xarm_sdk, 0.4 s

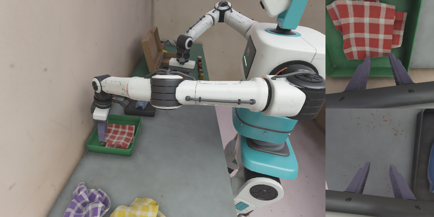R 407 -220 113, 0 0 -100, 100 -1 0, 50. L 661 180 44, 15 3 -99, -32 95 -2, 47. Base. Camera 260 681 624, 21 -78 -58, -96 -28 4
right.set_servo_cartesian([407.2, -219.8, 112.5, -179.9, 0.0, 89.5])
right.set_gripper_position(330)
left.set_servo_cartesian([661.1, 180.1, 44.5, -178.7, 8.9, -161.4])
left.set_gripper_position(311)
base.move(0.0, 0.0, 0.0)

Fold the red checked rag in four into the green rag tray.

right.set_servo_cartesian([407.2, -219.7, 112.5, -179.9, 0.0, 89.5])
left.set_servo_cartesian([662.7, 181.2, 24.9, -178.6, 9.0, -161.8])
base.move(0.2, 0.1, 0.0)
